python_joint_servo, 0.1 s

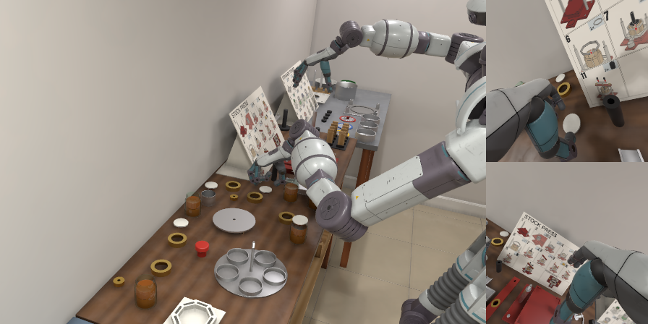R joints 91 89 -71 110 -104 59 -155, 619 -545 338, 0 0 -100, 100 0 0, 119, tips 21 -14 152, 30 130 154, 6 130 155. L joints 58 -1 -63 82 -1 -98 80, 684 -193 31, -1 0 -100, -93 -38 1, 35, tips 23 -20 140, 23 -97 142, 8 -54 93. Torso joints 524. Base. Camera 307 1305 862, 27 -86 -43, -94 -33 7
right.servo_j([1.583, 1.561, -1.243, 1.926, -1.809, 1.025, -2.713])
right.gripper.move(0.119)
right.move_thumb(0.021, -0.014, 0.152)
right.move_index(0.030, 0.130, 0.154)
right.move_middle(0.006, 0.130, 0.155)
left.servo_j([1.004, -0.024, -1.094, 1.437, -0.014, -1.719, 1.395])
left.gripper.move(0.035)
left.move_thumb(0.023, -0.020, 0.140)
left.move_index(0.023, -0.097, 0.142)
left.move_middle(0.008, -0.054, 0.093)
torso.move(0.524)
base.move(0.000, 0.000, 0.000)

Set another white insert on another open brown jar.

left.servo_j([1.001, -0.027, -1.095, 1.426, -0.017, -1.709, 1.397])
left.gripper.move(0.036)
